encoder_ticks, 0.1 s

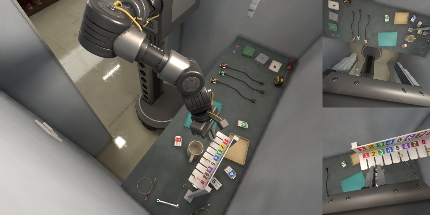R joints -42 127 24 106 -37 -2 134, 585 -466 401, 50 1 -87, 2 -100 0, 7. L joints 157 -10 -136 87 -24 68 -158, 456 -22 636, 0 0 -100, 0 -100 0, 110. Torso joints 889. Base. Camera 574 -757 1018, -30 39 -87, 79 61 0
1568,3493,2319,3255,1626,2028,3577,7,3837,1932,504,3041,1777,2819,254,110,889,0,0,2048

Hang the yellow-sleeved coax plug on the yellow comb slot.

1553,3504,2325,3232,1635,2041,3570,0,3837,1932,504,3040,1777,2819,253,110,889,0,0,2048
